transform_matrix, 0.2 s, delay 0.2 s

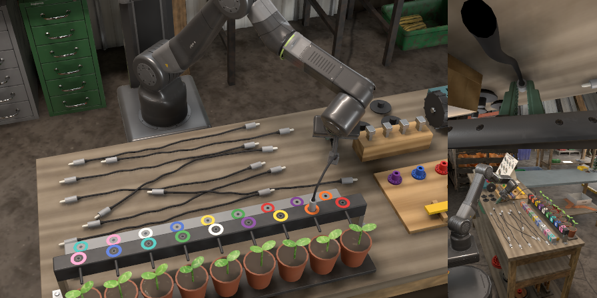R 447 386 20, -56 22 -80, -36 -93 0, 13. Base. Camera 1504 -178 1056, -71 18 -68, 26 97 -1
matrix: 0.744 -0.363 -0.561 0.447 -0.286 -0.932 0.222 0.386 -0.604 -0.005 -0.797 0.020; gripper: 0.013
base: 0.000 0.000 0.000

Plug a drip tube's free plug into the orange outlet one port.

matrix: 0.768 -0.371 -0.523 0.449 -0.311 -0.929 0.202 0.385 -0.560 0.008 -0.828 0.043; gripper: 0.000
